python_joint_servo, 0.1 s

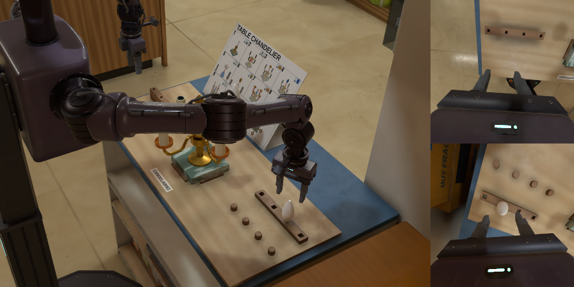R joints 102 44 -126 72 -65 16 -90, 564 -357 938, 1 0 -100, -49 87 0, 58. L joints 130 69 -138 112 -76 9 -51, 420 363 1010, 0 0 -100, 1 -100 0, 52. Torso joints 794. Base. Camera -199 -1228 2022, 40 67 -62, 86 -50 1
right.servo_j([1.775, 0.762, -2.203, 1.259, -1.133, 0.283, -1.571])
right.gripper.move(0.058)
left.servo_j([2.264, 1.203, -2.401, 1.948, -1.326, 0.151, -0.898])
left.gripper.move(0.052)
torso.move(0.794)
base.move(0.000, 0.000, 0.000)

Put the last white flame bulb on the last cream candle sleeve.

right.servo_j([1.711, 0.738, -2.206, 1.222, -1.083, 0.274, -1.582])
left.servo_j([2.263, 1.202, -2.401, 1.947, -1.325, 0.152, -0.899])
